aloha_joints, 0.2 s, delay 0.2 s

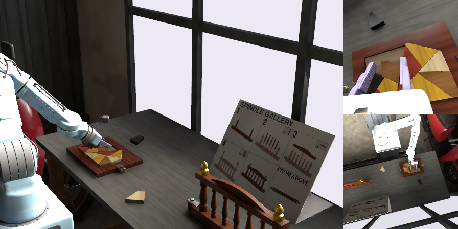R joints -83 60 -51 125 13 -21 -116, 499 272 54, 77 -7 -64, -10 -100 -1, 56. Torso joints 537. Base. Camera -257 -1257 842, 54 76 -36, 82 -58 -1
[-1.450, 1.052, -0.897, 2.183, 0.231, -0.362, -2.021, 0.77, 0.537, 0.000, 0.000, 0.000]

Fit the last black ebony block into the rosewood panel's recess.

[-1.212, 0.941, -0.788, 2.106, 0.030, -0.546, -2.121, 0.83, 0.537, 0.000, 0.000, 0.000]
